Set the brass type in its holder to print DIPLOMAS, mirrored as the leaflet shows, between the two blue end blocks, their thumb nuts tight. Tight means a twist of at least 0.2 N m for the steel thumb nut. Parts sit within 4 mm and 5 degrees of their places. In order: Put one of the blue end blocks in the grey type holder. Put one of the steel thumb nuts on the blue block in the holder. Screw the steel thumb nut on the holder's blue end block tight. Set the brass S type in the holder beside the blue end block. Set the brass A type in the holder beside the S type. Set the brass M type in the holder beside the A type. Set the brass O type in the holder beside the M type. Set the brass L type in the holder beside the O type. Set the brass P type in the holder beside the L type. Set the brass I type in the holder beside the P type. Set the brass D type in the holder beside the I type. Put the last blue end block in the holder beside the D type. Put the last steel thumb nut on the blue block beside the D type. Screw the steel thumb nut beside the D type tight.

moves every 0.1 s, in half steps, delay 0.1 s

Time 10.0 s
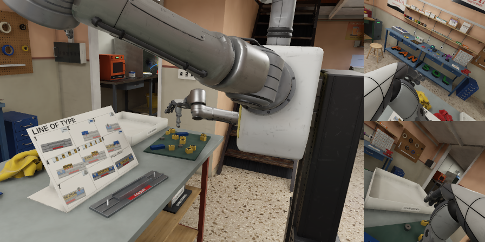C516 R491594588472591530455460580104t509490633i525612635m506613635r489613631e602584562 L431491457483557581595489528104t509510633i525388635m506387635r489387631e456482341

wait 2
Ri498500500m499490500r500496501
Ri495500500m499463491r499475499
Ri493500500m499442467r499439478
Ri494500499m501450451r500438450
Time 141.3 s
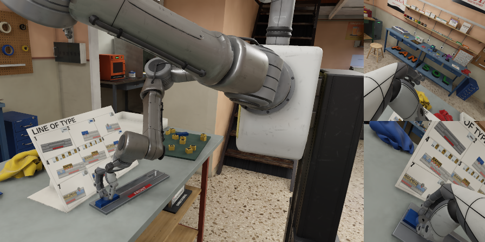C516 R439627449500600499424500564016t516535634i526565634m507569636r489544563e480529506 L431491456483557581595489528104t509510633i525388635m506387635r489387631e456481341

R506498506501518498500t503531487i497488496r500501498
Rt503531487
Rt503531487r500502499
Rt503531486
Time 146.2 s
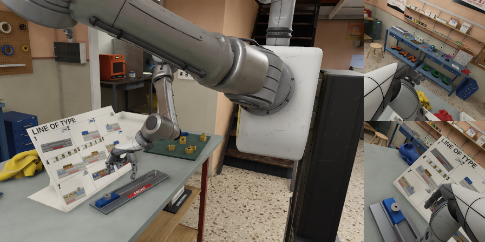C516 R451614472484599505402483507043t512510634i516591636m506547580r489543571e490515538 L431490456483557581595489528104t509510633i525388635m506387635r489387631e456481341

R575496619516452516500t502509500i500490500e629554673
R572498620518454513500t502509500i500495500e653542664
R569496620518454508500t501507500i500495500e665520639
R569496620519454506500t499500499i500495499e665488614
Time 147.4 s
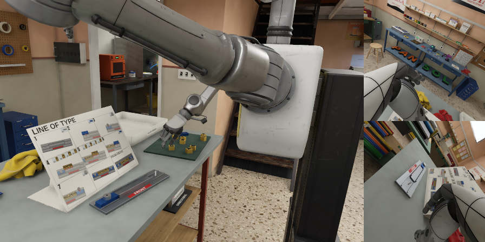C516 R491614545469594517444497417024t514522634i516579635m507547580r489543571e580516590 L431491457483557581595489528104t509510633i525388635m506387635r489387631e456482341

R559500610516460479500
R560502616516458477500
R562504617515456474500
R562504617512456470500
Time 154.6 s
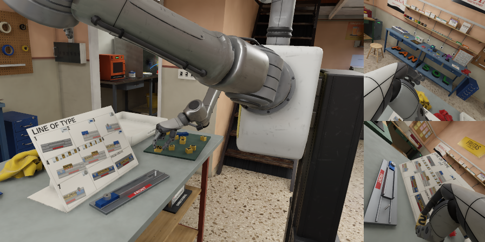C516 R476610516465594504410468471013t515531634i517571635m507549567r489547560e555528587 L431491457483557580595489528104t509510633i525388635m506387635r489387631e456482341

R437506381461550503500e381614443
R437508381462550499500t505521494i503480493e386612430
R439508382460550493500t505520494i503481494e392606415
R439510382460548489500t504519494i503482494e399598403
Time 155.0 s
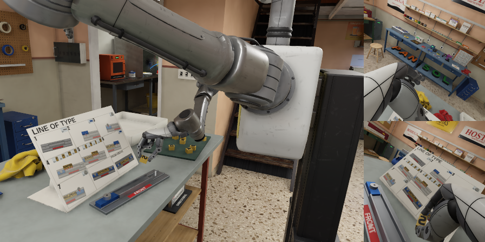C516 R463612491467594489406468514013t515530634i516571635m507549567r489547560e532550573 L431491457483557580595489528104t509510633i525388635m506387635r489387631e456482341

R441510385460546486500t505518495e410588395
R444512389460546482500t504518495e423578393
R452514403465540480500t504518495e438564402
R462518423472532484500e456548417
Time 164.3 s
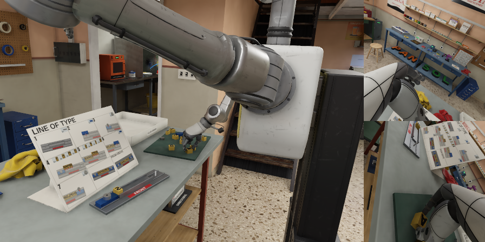C516 R515629567485594532409500459013t515530633i517571635m507547579r489543570e590512589 L431491457483557580595489528104t509510633i525388635m506387635r489387631e456482341

Rt503532488i505469487r500500497
R502498497t503531488m500500497r500500497
R503494499t503531488m500500497r500500497
R501480498t504532488m500500497r500500497
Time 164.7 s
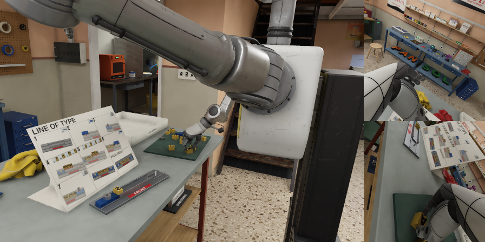C516 R515628567485594532409500459012t515531634i516570634m507547574r489543566e590512589 L431491457483557580595489528104t509510633i525388635m506387635r489387631e456482341

R499462495t503530488i505472489m500500497r500501497
R496450491500496500500t503528489i505474490m500500497r500501497
R483444477500488500500t503527490i504475491m500500497r500501497
R466446462500478500500t502525491i504476491m500500497r500501498
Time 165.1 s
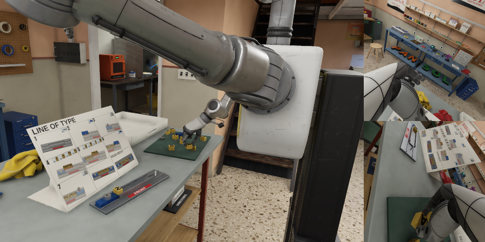C516 R513619565484594531410500456012t515531634i517571635m507547570r489545562e593506588 L431490457483557581595489528104t509510633i525388635m506387635r489387631e456482341

R448458442500464500500t502524492m500501498e463488504
R433470427500452500500t502523492i504477492m500501498r500502499
R424478415501446498500t502523492
R423482410503444499500t502523492i504478492
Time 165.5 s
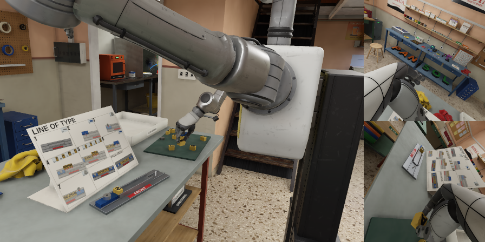C516 R500613551476594525429501430012t515531633i516571635m507548568r489547560e582505589 L431491457483557580595489528104t509510633i525388635m506387635r489387631e456482341

R423484405503442499500t502523492i504477492
R427488403503442499500t502523492
R430490402503442499500t502524492i504476491
R433490404502444497500t502524492
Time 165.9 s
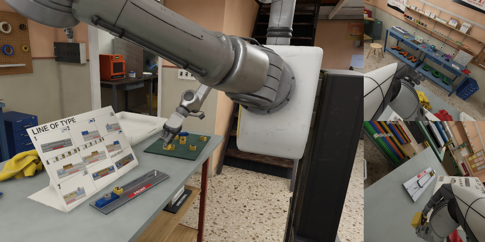C516 R484611531467593516464503407012t515531633i518571635m507548568r489547560e559507588 L431491457483557580595489528104t509510633i525388635m506387635r489387631e456482341

R436492403502444497500t502525492i503475491
R437496401502442497500t502526491i502474490e389538468
R441500402502442497500t503527490i503473489e389542460
R443500403501444498500t503527490i504474490
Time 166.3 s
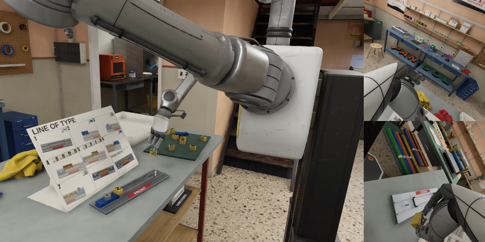C516 R471611510466594503506505400012t515531634i517571635m507548568r489547560e535513581 L431491457483557580595489528104t509510633i525388635m506387635r489387631e456482341

R447500403499444497500t502526491
R450504402499444497500t503527490i502473489
R452508403498444499500t503527490
R455510405496444500500t503527490
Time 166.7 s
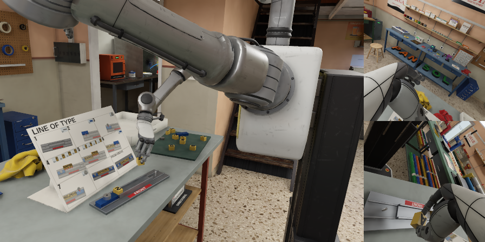C516 R460612489470595489546504411012t515531633i520571635m507548568r489547560e513521567 L431491457483557580595489528104t509510633i525388635m506387635r489387631e456482341

R461512408494446499500t503528490i501472489
R465514413494450499500t504529489i501471488
R473518427495458501500t504529489
R481518445496468502500t504529489
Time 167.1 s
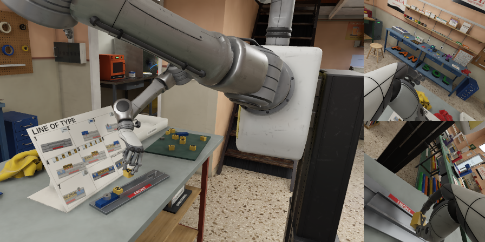C516 R452616470478594474575500434011t515531633i526570635m507548568r489547560e498531549 L431491457483557581595489528104t509510633i525388635m506387635r489387631e456482341

R490514469497482501500t505531488i496470487
R497510485499492502500t505531488i495470486
R502506497
Rt506530488i503471488
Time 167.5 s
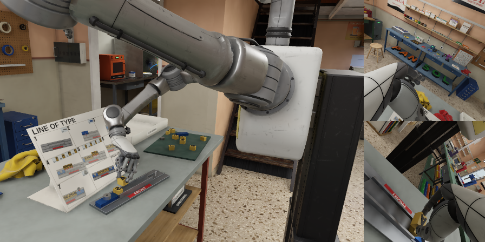C516 R451618465480594471581499441012t515531634i516570635m507548568r489547560e494534543 L431491456483557581595489528104t509510633i525388635m506387635r489387631e456482341

R502498504500500500500t506528490i505475491
Rt505525491
Rt507529488i489471486
Rt508530488
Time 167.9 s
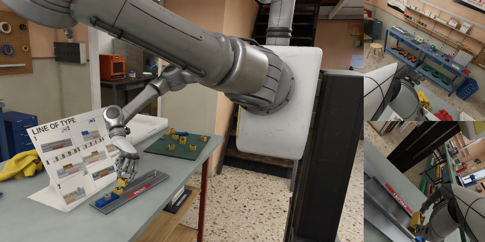C516 R450618465480594471581499441012t515531633i521571635m507548568r489547560e494534543 L431491456483557581595489528104t509510633i525388635m506387635r489387631e456482341

Rt508529488i501470487
Rt508528489i501472488
R505498503t508526491i503475491
Rt508525491i504478492
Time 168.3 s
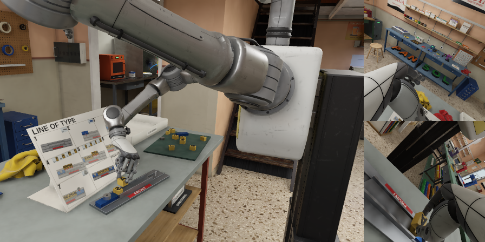C516 R451619465480594471581499441012t515531633i516571635m507548568r489547560e495534544 L431491456483557581595489528104t509510633i525388635m506387635r489387631e456482341

Rt508523493i504479493
Rt507522493i503480493
Rt507521493
R502500501500498500500t507521493
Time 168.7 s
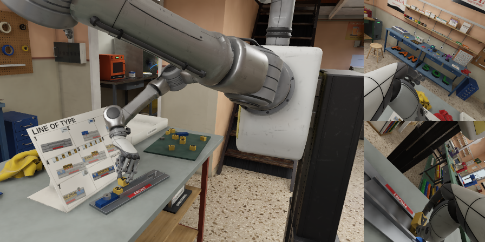C516 R451619465480594471581499441012t515531633i516571635m507548568r489547560e495534544 L431491457483557581595489528104t509510633i525388635m506387635r489387631e456482341

R502504501501496498500t507521493
R501512503502496497500t507521493
R501520503t507522493i504478493
R502524501t507522493
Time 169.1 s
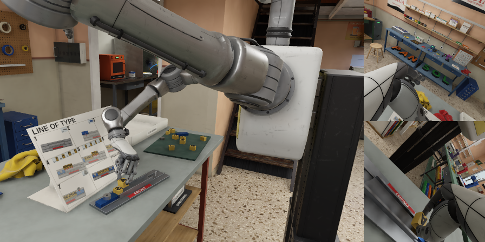C516 R450622466482594471582498443012t515531633i516571635m507548568r489547560e494536542 L431491456483557581595489528104t509510633i525388635m506387635r489387631e456482341

R502522501t507522493
R503516499t507521493i503478492
R501510498t507522493
R502506497t507522493
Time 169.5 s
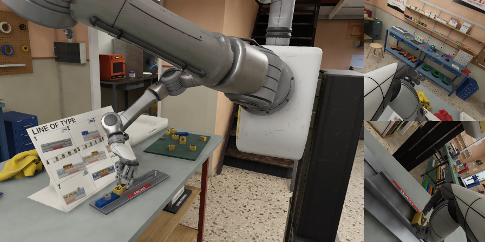C516 R450626465482594472582498443012t515531633i517571635m507548568r489547560e494539540 L431491457483557581595489528104t509510633i525388635m506387635r489387631e456482341

R502500497t507523493i504477492
R501498498t507523493
Rt507523492i503477492
Rt507524492i503476491
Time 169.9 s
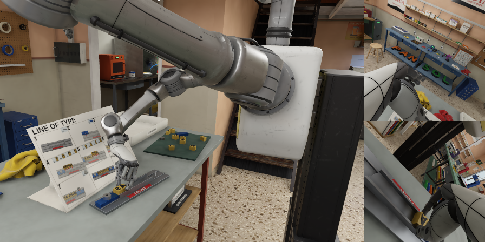C516 R450626465482594472582499443012t515531633i518571635m507548568r489547560e494540540 L431491457483557581595489528104t509510633i525388635m506387635r489387631e456482341

Rt507524492i503476491
Rt507524492
R501500498t504514496i501486496
Rt501501500i500499500
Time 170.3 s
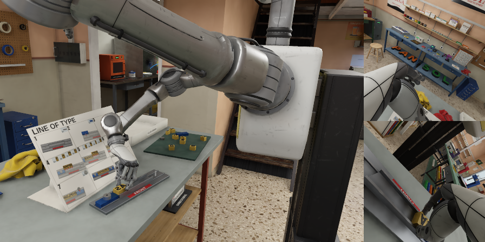C516 R450626465482594472582499443012t515531633i518571635m507548568r489547560e494540540 L431491457483557581595489528104t509510633i525388635m506387635r489387631e456482341

Rt500499500i500501500
hold
Rt500499500
Ri500501500
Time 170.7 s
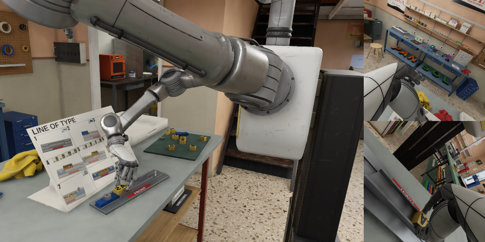C516 R450626465482594472582499443015t515529634i518573635m507548568r489547560e493540539 L431491456483557581595489528104t509510633i525388635m506387635r489387631e456482341

Rt499496500i500504500
Rt499493500i499507500m500499505r500498505
Ri499505500m500499506
Ri499501500m500500506r500499506
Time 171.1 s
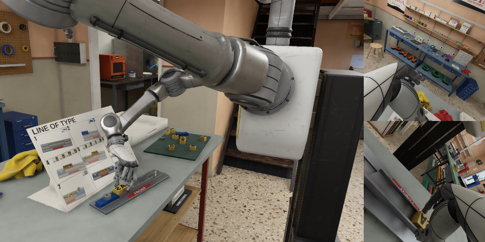C516 R450626465482594472582499443024t514523634i517580635m507547572r489545564e493540539 L431491456483557581595489528104t509510633i525388635m506387635r489387631e456482341

R504494500m500500507r500499506
R504486500m500500506r500499505
R502474504
R504462509503504499500m500500502
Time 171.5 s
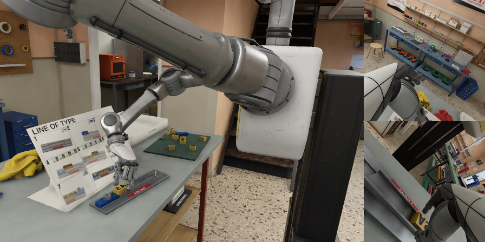C516 R450624465482594472582499443025t514522634i516579635m507547579r489544570e493538540 L431491456483557581595489528104t509510633i525388635m506387635r489387631e456482341

R509456521504512498500i500501500r500500501
R514458540506522497500e517454539
R520466562509534496500e532452557
R524476583511546497500
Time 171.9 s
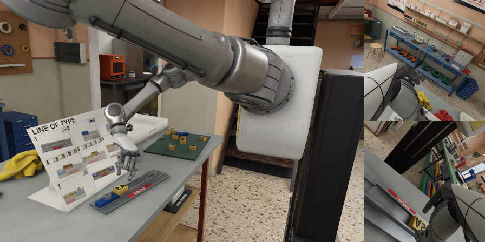C516 R452616473480596480572501431025t514522634i516580635m507547580r489544571e497528549 L431490456483557581595489528104t509510633i525388635m506387635r489387631e456481341

R529486595511554497500
R528488599510556499500
R530492600509558501500
R530494600507558504500
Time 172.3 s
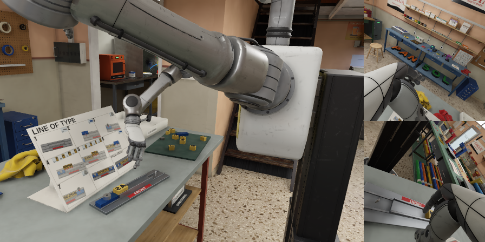C516 R457613494475597497538507408025t514522634i516580635m507547580r489544571e512519566 L431491457483557581595489528104t509510633i525388635m506387635r489387631e456482341

R530494600504558505500
R531494603502558508500
R531494606499558509500
R530496607497558512500
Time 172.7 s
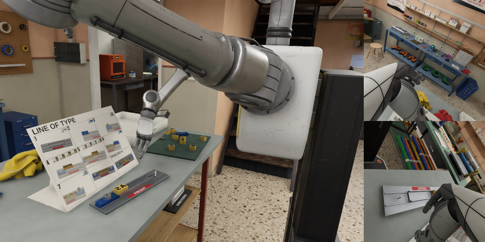C516 R462612517472595510496509400025t514522634i516580635m507547580r489544571e531513579 L431491457483557581595489528104t509510633i525388635m506387635r489387631e456482341

R530498607495558513500
R530500607492558514500
R529500606489556515500
R529500606488556516500
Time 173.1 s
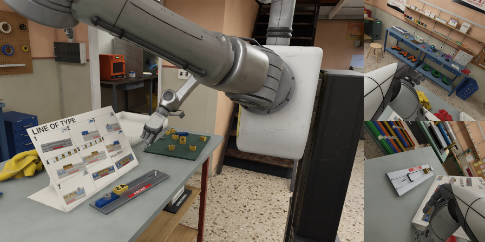C516 R468612540469594517454501411025t514522634i516580635m507547580r489544571e554514587 L431490457483557581595489528104t509510633i525388635m506387635r489387631e456482341

R529500606486556517500
R528500604484554516500
R527502601484552516500
R526502600482550515500
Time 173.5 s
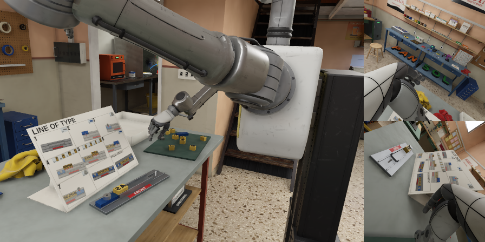C516 R473612563467592519424485437025t514522634i516580635m507547580r489544571e579525590 L431490457483557581595489528104t509510633i525388635m506387635r489387631e456482341

R526504600479550516500
R527504605475554516500
R529506609473556515500
R530506612471556514500
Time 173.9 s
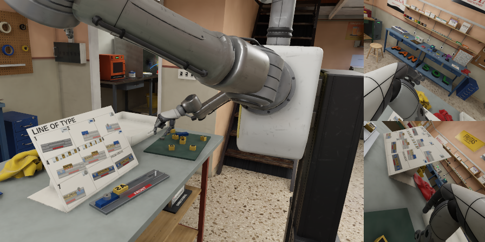C516 R478613585465592515409470473025t514522634i516580635m507547580r489544571e598539586 L431490457483557581595489528104t509510633i525388635m506387635r489387631e456482341

R528508611469554514500
R527508610466554511500
R527510610463554509500
R528508608462554506500
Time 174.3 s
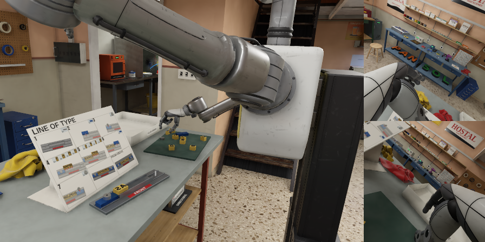C516 R484615609463593505409463518025t514522634i516580635m507547580r489544571e604547582 L431490457483557581595489528104t509510633i525388635m506387635r489387631e456482341

R527510605461552503500
R524508606460550502500
R525510605459550499500
R524512599458548497500
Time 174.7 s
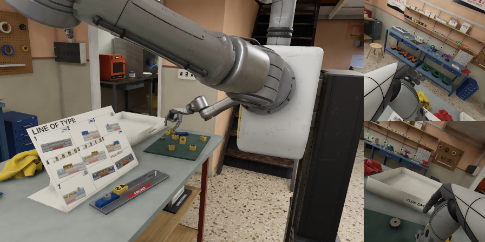C516 R489618631462592490424475559025t514522634i516580635m507547580r489544571e599543585 L431490457483557580595489528104t509510633i525388635m506387635r489387631e456482341

R522512594459544495500
R519512580465536493500e418454518
R516512565474528492500
R510510538485518494500
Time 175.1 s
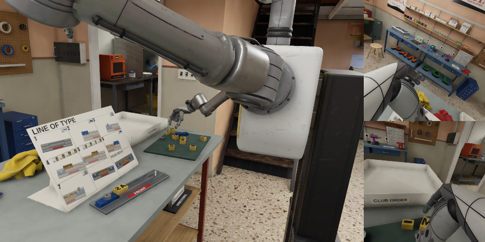C516 R493622648461589476442497581025t514522634i516580635m507547580r489544571e584534589 L431491457483557580595489528104t509510633i525388635m506387635r489387631e456482341

R504506516493510496500
R502504504
hold
hold
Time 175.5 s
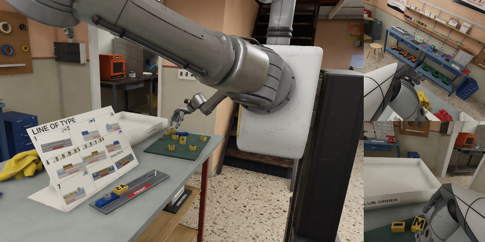C516 R494623651462589475445500584025t514522634i516580635m507547580r489544571e580534589 L431490457483557581595489528104t509510633i525388635m506387635r489387631e456482341

hold
hold
R500496496
R500496493
R498496492
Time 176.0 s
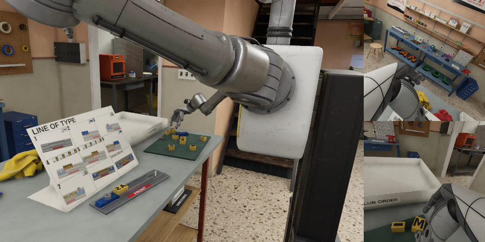C516 R493623651462589475445500584025t514522634i516580635m507547580r489544571e580534589 L431491457483557580595489528104t509510633i525388635m506387635r489387631e456482341

hold
hold
hold
R499500497
R497504498
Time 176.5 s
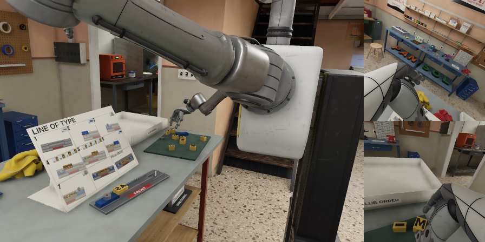C516 R493623650462589475445500584025t514522634i516580635m507547580r489544571e580534589 L431491457483557580595489528104t509510633i525388635m506387635r489387631e456482341

R495514497
R495520497
R498518496
R502514497
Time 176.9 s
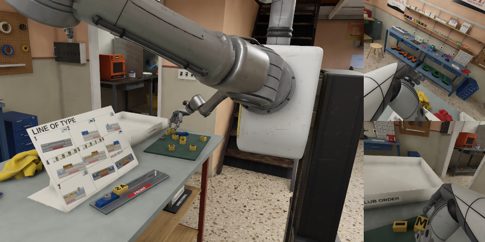C516 R492627650462589475445500584025t514522634i516580635m507547580r489544571e578538588 L431491457483557580595489528104t509510633i525388635m506387635r489387631e456482341

hold
R502500497
hold
hold
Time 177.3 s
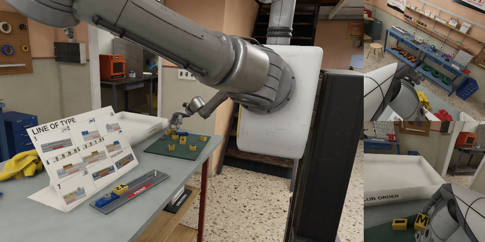C516 R492629650462589475445500584025t514522634i516580635m507547580r489544571e578539588 L431490457483557581595489528104t509510633i525388635m506387635r489387631e456482341

Rt500501500i500499500
Rt501504500i500495500
Rt501507501i500492500
Ri500496500
Rt501508499i501492499m500500499r500500499
Rt500500499i500499500m499500500r500499500
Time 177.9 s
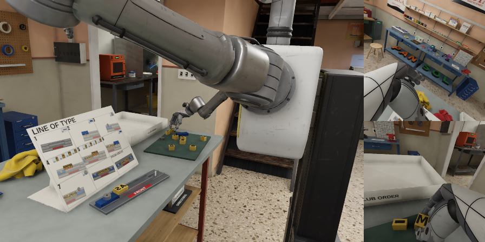C516 R492629650462589475445500584016t515528634i517574635m507547580r489544571e578539588 L431490457483557580595489528104t509510633i525388635m506387635r489387631e456482341

Rt500502500i500498500
Rt501515496i501486496m500500499r500500499
Rt503529491i504474491m500500496r500500497
Rt504534487i505468487r500500497
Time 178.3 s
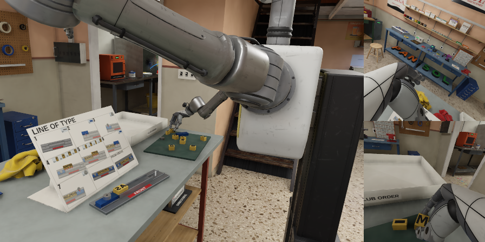C516 R492629650462589475445500584013t515530634i517571635m507547579r489543570e578539588 L431491457483557580595489528104t509510633i525388635m506387635r489387631e456482341

R502494497t503532488i505469487m500500497r500500497
R502486497t503531488m500500497r500500497
R500476496t503530489i504471488m500500497r500500497
R500462493t503527490i505473490m500500497r500500497
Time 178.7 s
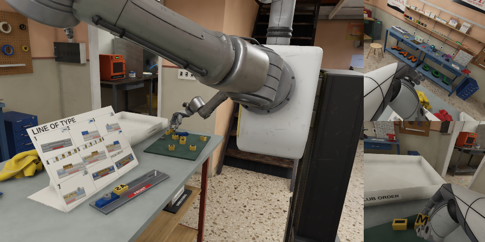C516 R492628650462589475445500584011t515531634i516571635m507547574r489543566e578537588 L431491457483557580595489528104t509510633i525388635m506387635r489387631e456482341

R500450488502500501500t502525492i501475491m500500497r500501497
R498446467509502501500t503528490i496472489m500500497r500501497
R493448440516500500500t503528490i501472489m500500497
R484460408523498500500t503525491i503475491m500501497r500501498
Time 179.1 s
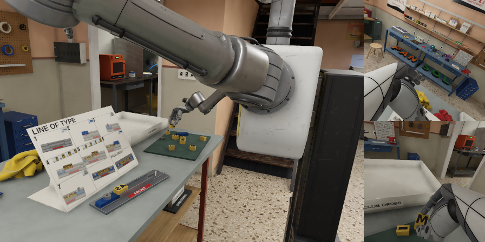C516 R491618646462590479446496584012t515531634i516571635m507547570r489544562e587529589 L431491457483557580595489528104t509510633i525388635m506387635r489387631e456482341

R478470386529498498500t503522493i504478493e556512491
R474478372532498497500t502520494i503480494m500501499r500501499e540516491
R469482365531498499500t502518494i503482494r499502499e515520495
R470488360528496500500t502517495i503483495e497524498
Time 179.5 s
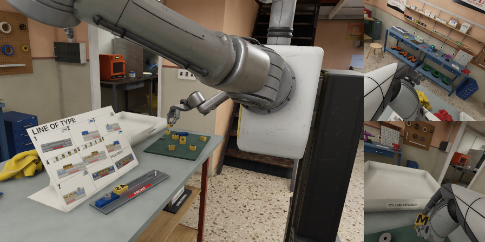C516 R487612623463593499445479581012t515531634i516571635m507548568r489545561e597532587 L431490457483557581595489528104t509510633i525388635m506387635r489387631e456482341

R470490360524496498500t502516495e482534499
R471494361520496498500t502518495i503481494e469546498
R470494363518494497500t502520494i502479493e458554497
R470496363514494496500t502521494e451566493
